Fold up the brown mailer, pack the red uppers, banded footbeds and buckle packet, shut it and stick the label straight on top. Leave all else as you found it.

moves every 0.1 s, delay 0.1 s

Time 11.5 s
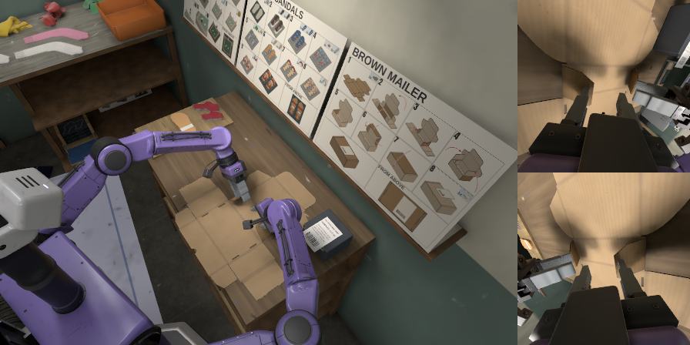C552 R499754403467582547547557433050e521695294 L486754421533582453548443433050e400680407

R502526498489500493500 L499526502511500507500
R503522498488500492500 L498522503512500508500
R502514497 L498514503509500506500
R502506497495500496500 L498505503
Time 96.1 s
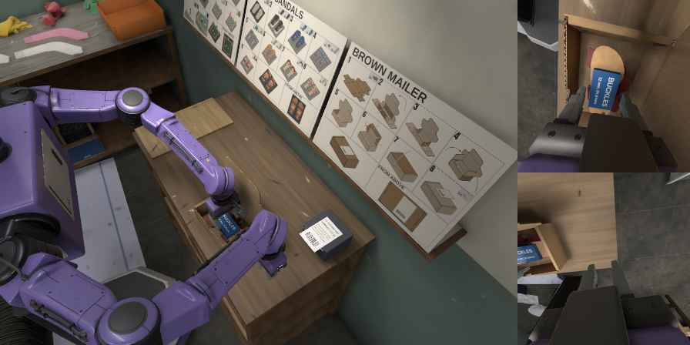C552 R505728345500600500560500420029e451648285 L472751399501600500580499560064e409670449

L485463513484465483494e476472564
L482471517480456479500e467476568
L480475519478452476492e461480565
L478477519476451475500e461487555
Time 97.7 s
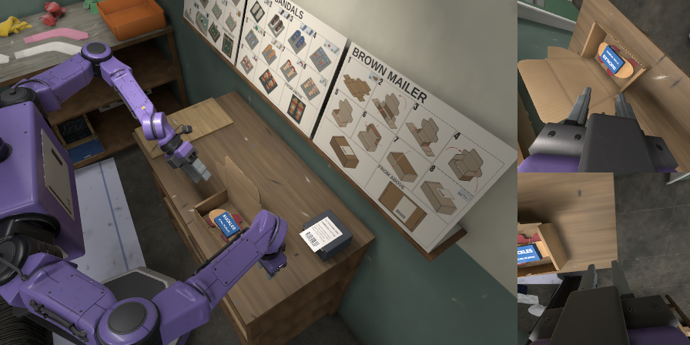C552 R505728345500600500560500420029e451649285 L456722419556576468429564528046e369666499

L497493511462456520500
L497492511462456520500
L497492511462456520500
L498493511463457521500
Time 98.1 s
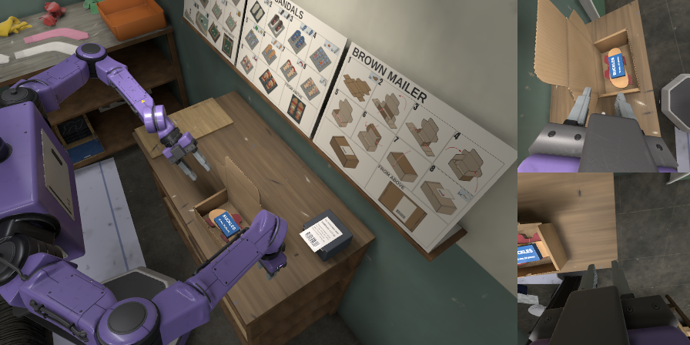C552 R505728345500600500560500420029e451649285 L455720423556574463418545464046e364668501

L499493511463459523500e486505504
L501493510462461525500
L502494508461463528500
L503494507461464530500
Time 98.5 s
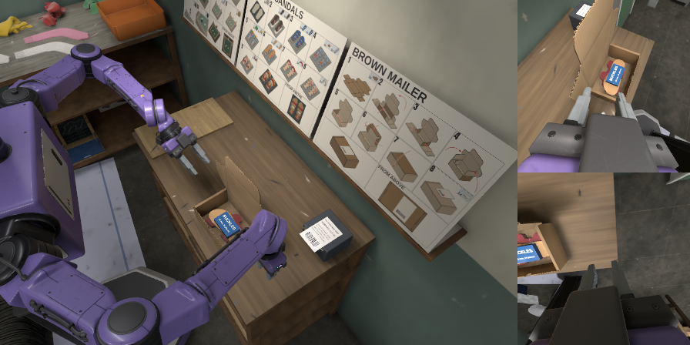C552 R505728345500600500560500420029e451649285 L454717427556572458446494416046e358669502

R500499502501498500500 L504494506461466531500
R498495509507489502500 L504494506460466532500e496502501
R497489518513478504503 L505493506460467532500e495505501
R496485525519469505500 L505493507460467532500
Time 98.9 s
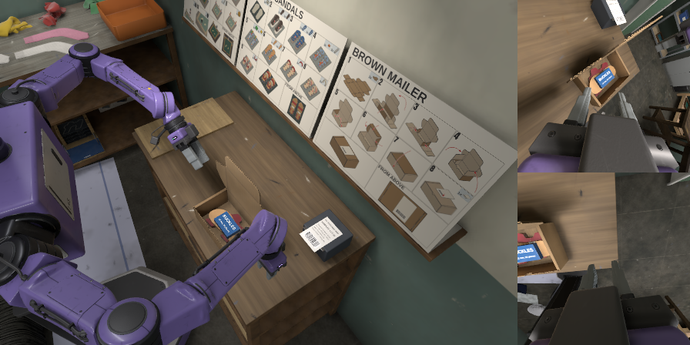C552 R505727346500600502562502422029e451649285 L455716429550570449485449415046e358668503

R495483528521465505503 L506493507460467531500
R495483529522464505500 L507492507460467531500
R495483528522463505500 L507492507460467531500
R498486528522463503500 L508492507460468532500e494504501
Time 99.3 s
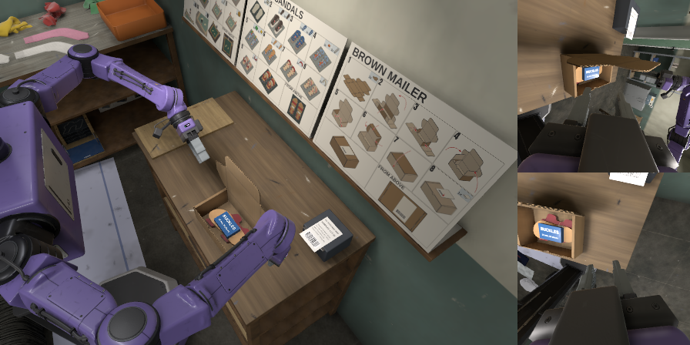C552 R503723354489597521585520451033e451651284 L457713431548561437536421450046e356669503

R502489528522463500500 L509493507458469532500e494509500
R509495530523461495500e512519523 L513493506452473533500e498519497
R515499532524459491500e514522530 L516493505446477534495e502528494
R518503533525458489500e515524536 L520493504440482533500e505538490
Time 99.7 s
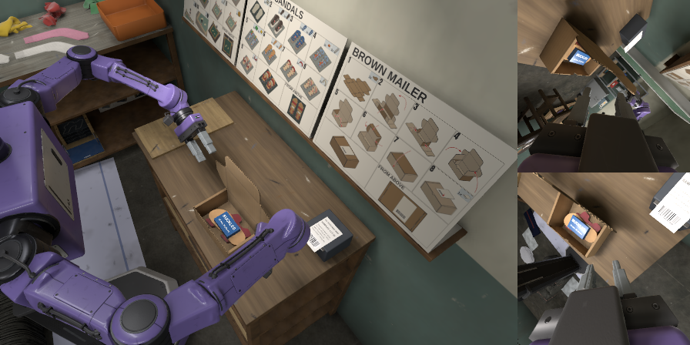C552 R504718364474589538596527503033e455657292 L460710433552544427575435514044e355674503

R519505532525459488500e514524542 L522493505439485530496e508544486
R516505527521465489500 L521494505446488523500
R513503521517472491500 L517495505457491517500
R507501513511483494500 L510496503473495510500
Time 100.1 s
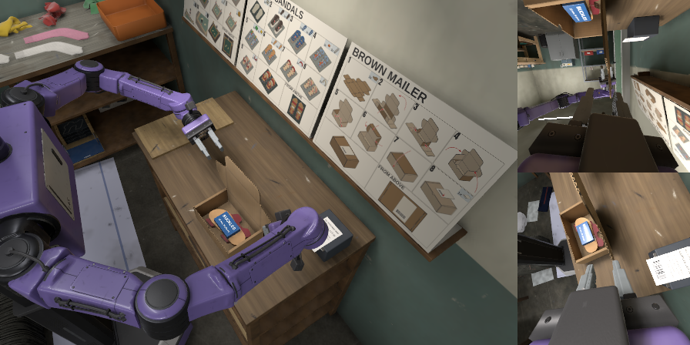C552 R509720373466581547589511545033e458662302 L467709434555515418583481552037e356684500

R503500506 L504498501486497505500
hold
L500500499498499500497
L500499499500500500497
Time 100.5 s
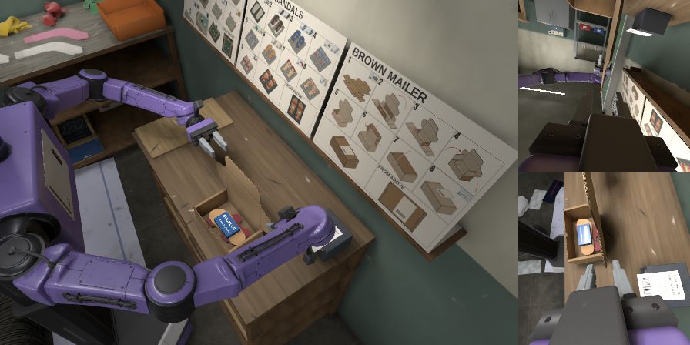C552 R511720377462579549581502559033e460665308 L469708435558500419581502558037e357689497

hold
hold
hold
hold
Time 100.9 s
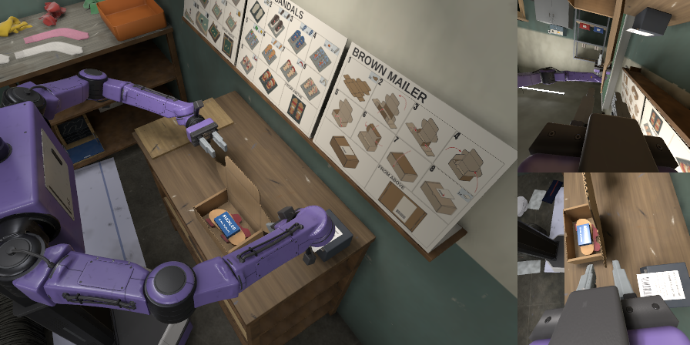C552 R511720377463579549581502558033e459665308 L469708435559500419581502559034e357689497

R500500500
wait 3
R496508505500499500500 L505500493
R493516510 L510500486
R489523514 L514500480500499499500
R489525516 L515501478
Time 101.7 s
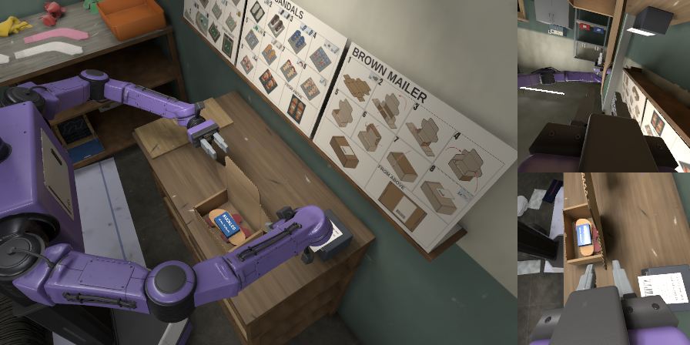C552 R510724379462579549581502559033e460666309 L472708432559500419581502559034e360690496

R488525516500499500500 L515501477
R489524516 L514500479
R492517511 L510499485
R496509506500500499467 L506499492500500500466
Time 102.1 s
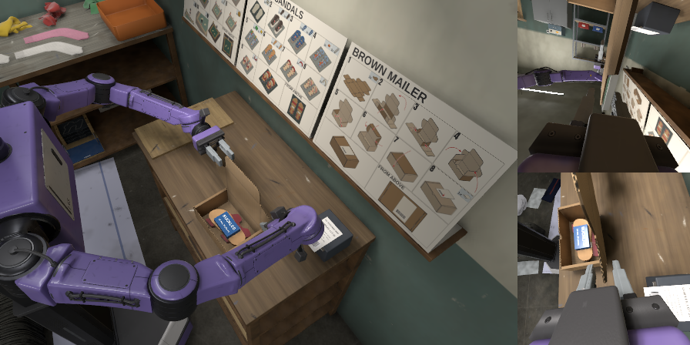C552 R506731384462579549580502560033e460669311 L476708425559500419581501559034e364691494

R498503502
hold
hold
L499500500501499499500
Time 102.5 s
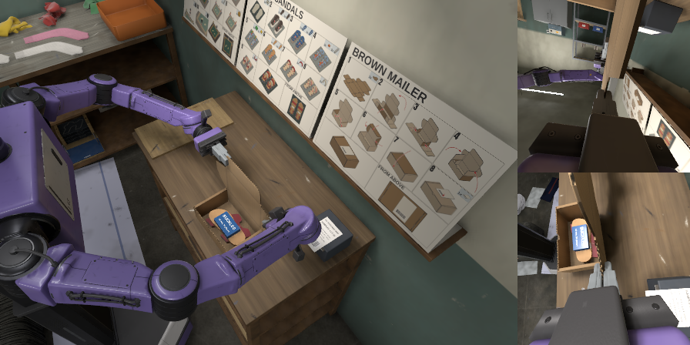C552 R506732384462579549580502560007e459669311 L477708424559500419581501559002e366691493

L497501498505499492500
L494501496512499484500
L491502493519500474500e490514497
L489504492525500466500
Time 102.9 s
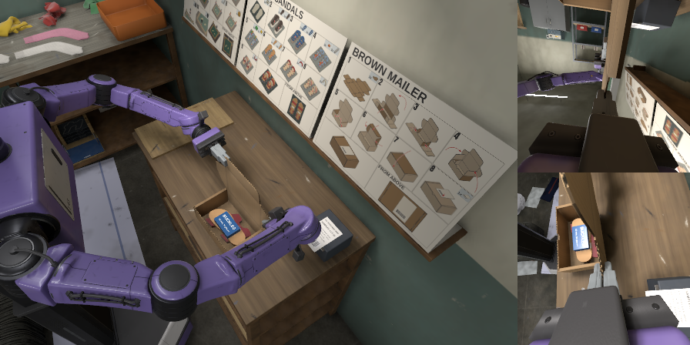C552 R506732384462579549580501560006e459669311 L475708423559500420579484559002e364692493

L488507491529500460500
L488510491531500456500
L489513491533500455500
L490515492533500454500e488525487
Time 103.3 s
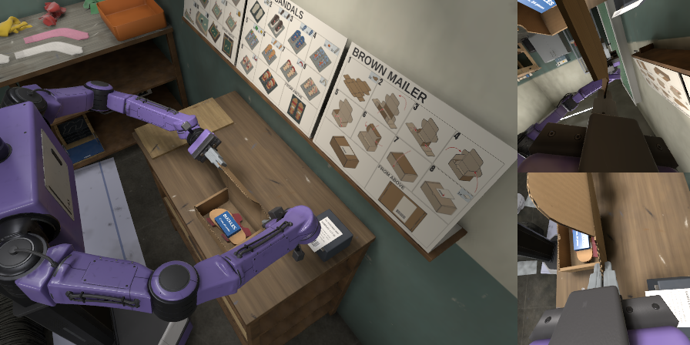C552 R506732384463579549580501560007e459670311 L471710420560500420560434545002e360699491

L492517493533500454500e488526485
L494518495533500455500e490526482
L497519497533500455500e492525481
L499520498533500455500e495521483
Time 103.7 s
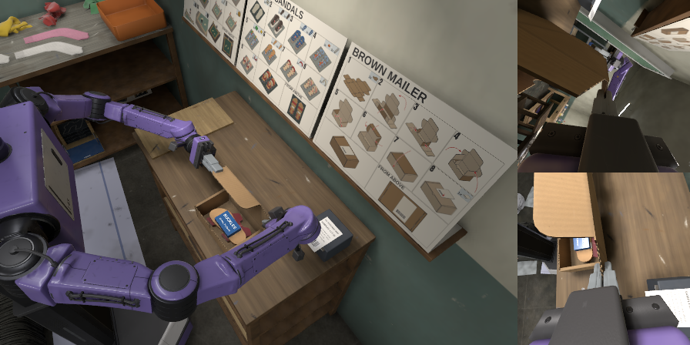C552 R506732385463579549580501560007e459669311 L469715419559499420523404518002e357705488

L501520500534500455500e498517485
L503519501533499455500e501512489
L506518503532499456500e503508491
L507516504531499458500e506504494
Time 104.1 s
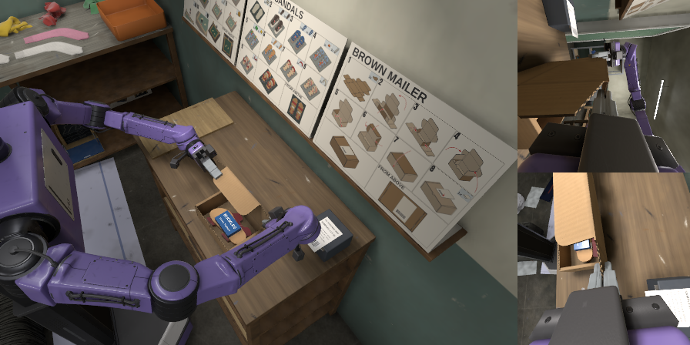C552 R506732385463579549580501560007e459669310 L469721419559499419474405481002e355711483

L508513504528499462500e507502495
L508511504525499467500e507501496
L507508504520499472500e506500497
L506506503516500478500e505501496
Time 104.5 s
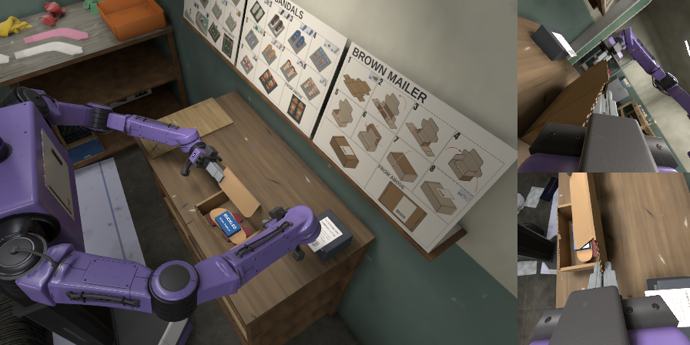C552 R506732384463579549580501560007e459669310 L471725420559500419439434456002e357712481

L504503502
L502501500503500496500
L497497497492500511500
L494493495482500524500
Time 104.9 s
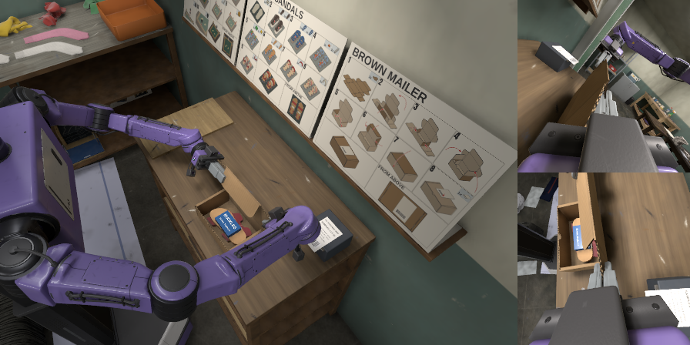C552 R506732384463579549580501560007e459669310 L472726421559500419431448450002e359712480

L491489493473500536500
L491486493469500541500
L493483494467500544500
L494482496467500544500e502482515
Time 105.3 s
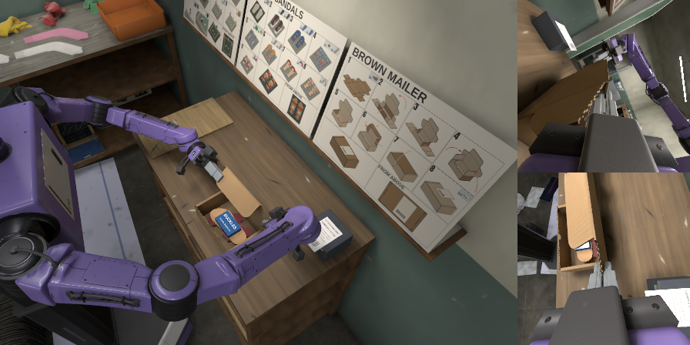C552 R506732384463579549580501560007e459669311 L469722419560500420464411473002e358706486

L497482497469500541500
L499484499472500537500
L500488500478500528500
L500492500485500519528
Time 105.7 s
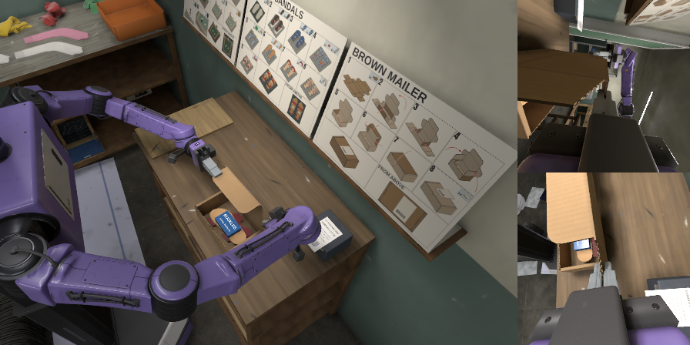C552 R506732384463579549580501559007e459669311 L469718418560500420503400501002e358701490

L500496500492500510500
hold
hold
L498499502
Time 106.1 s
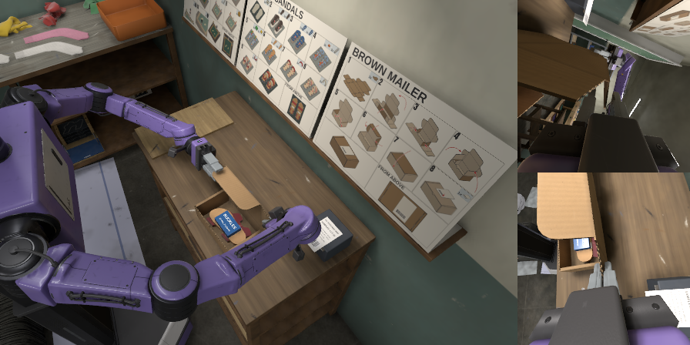C552 R506732385462579549580501560007e459669311 L469716418559500420515402511030e359698491

L489500514
L480500528502501498500
L475501536508504495500
L477501536514508491503
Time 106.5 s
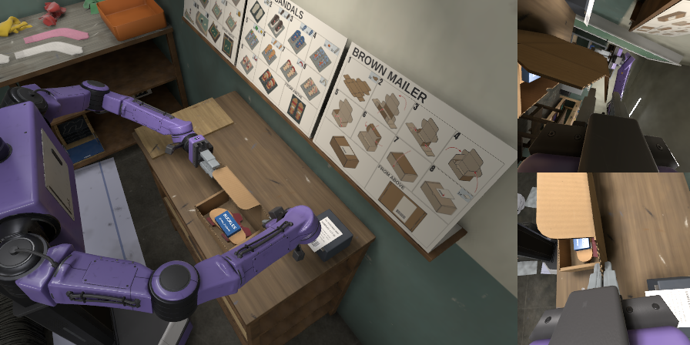C552 R506732384462579549580501560007e459669311 L464716425559501419514401509030e354696494

L482502531522512486500
L487502527527516483500
L490503524532518480500e506482507
L492504522534518479506
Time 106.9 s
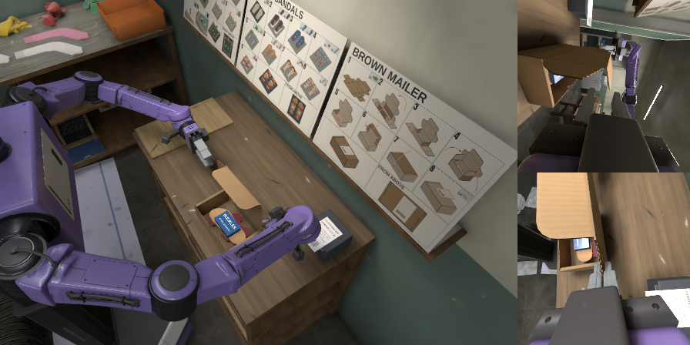C552 R506732385462579549580501560007e459669311 L459717433549512414499401486033e352691498

L495505519535518479500
L498505515535518479500
L502505510535519479500
L505505506535519479503
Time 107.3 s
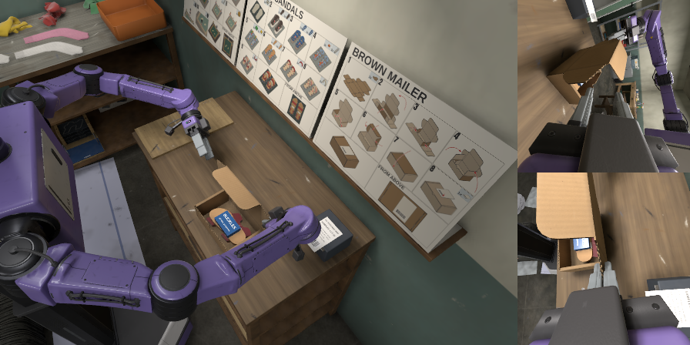C552 R506732385462579549580501560006e459669311 L457718439537535414470417453039e355685499

L507505504537520478500
L509504503540521476500e518485499
L511504503541521475500e517487498
L512503503540521476500e515488498
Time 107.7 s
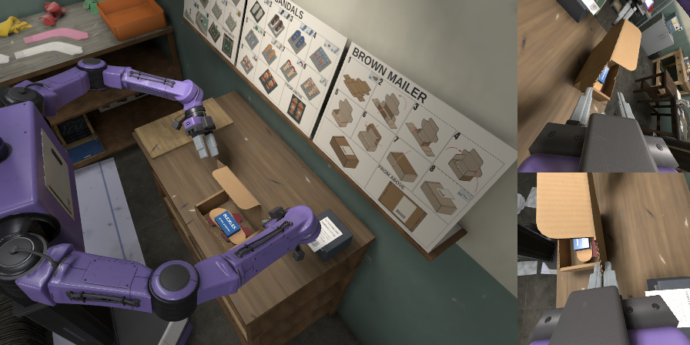C552 R506732385462579549580501560006e459669311 L460720441531561427440453435042e360680500

L510502504534518479500e513489498
L508501503527514484503e508492499
L505501502517508490500
L503500501509504495500
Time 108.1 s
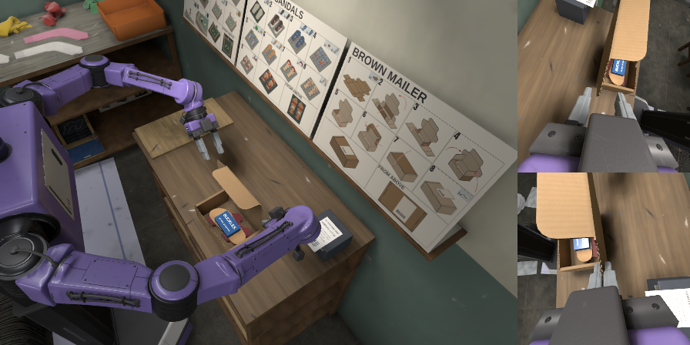C552 R506732385462579549580501560006e459669311 L463721442535577446421493439045e365677499

hold
L500500500
hold
hold
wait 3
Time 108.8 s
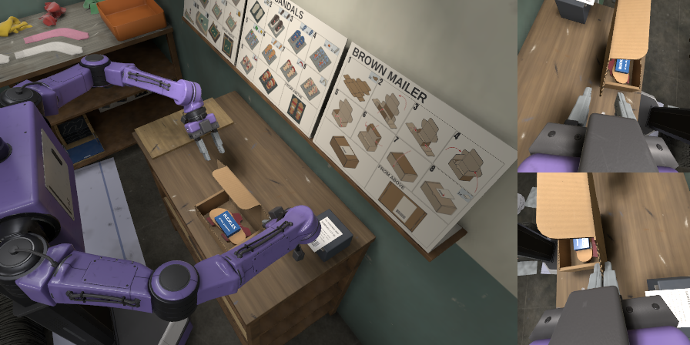C552 R506732385462579549580501560006e459669311 L464721442536579450420498441045e365676499

L503507495
L506514491
L509521486
L511522486
L510523485
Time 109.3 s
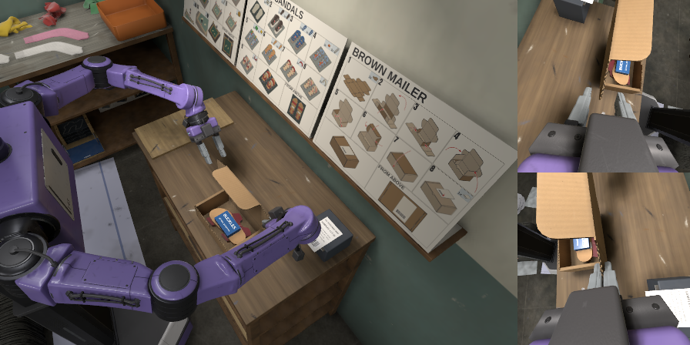C552 R506732385463579549580501560006e459669311 L465724440535579450420498441045e367677498

L510522486500500499500
L506515490
L504508494500500499460
L501503498500500500460
